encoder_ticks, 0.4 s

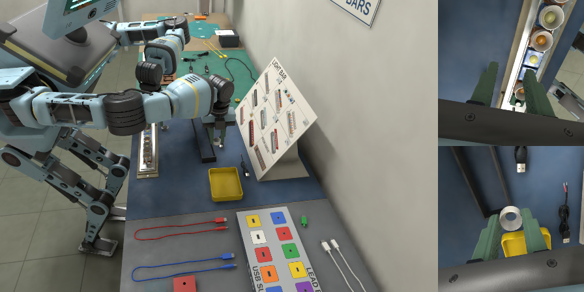R joints 133 14 -104 67 -77 83 -55, 624 -90 92, 0 0 -100, 96 27 0, 27. L joints 131 10 -95 112 -84 84 28, 381 -24 86, 0 0 -100, -96 -29 0, 34. Torso joints 307. Base. Camera 692 -895 770, -6 75 -66, 99 11 4
3566,2210,862,2806,1177,2997,1417,27,3544,2166,967,3322,1093,3001,2365,34,307,0,0,2048

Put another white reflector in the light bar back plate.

3574,2220,863,2838,1176,2997,1438,24,3559,2353,946,3374,1098,3004,2256,34,304,0,0,2048
